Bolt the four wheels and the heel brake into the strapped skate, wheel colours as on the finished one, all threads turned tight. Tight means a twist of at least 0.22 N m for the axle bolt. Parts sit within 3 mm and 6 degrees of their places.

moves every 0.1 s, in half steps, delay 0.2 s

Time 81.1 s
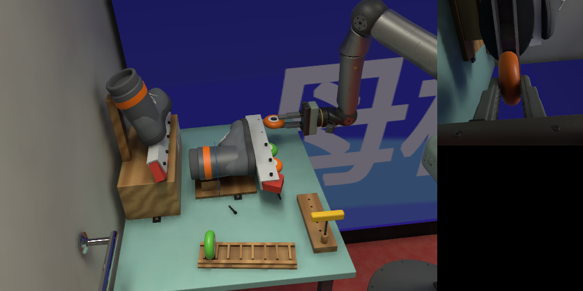C536 R536681537400500494500400500023e597592526

R470502495
R469500497
R469498497
R470500498
R472500499
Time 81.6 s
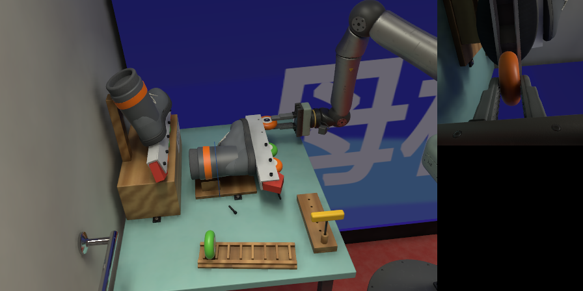C536 R528682535400500494500400500023e595593524

R474500499
R486500498
hold
hold
R500500500
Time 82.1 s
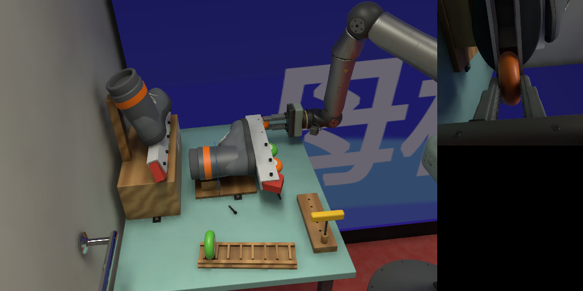C536 R523682535400500494500400500023e594593523

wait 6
R499500502
hold
hold
hold
hold
R500500500500500500513
hold
hold
hold
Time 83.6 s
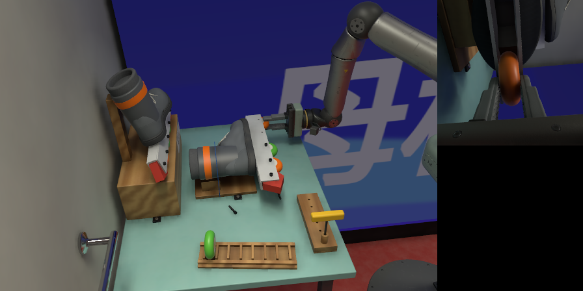C536 R523682535400500494500400500036e594593523

R508500499e495500496
R526500501
R543498503
R554494505
R541470498508502497500
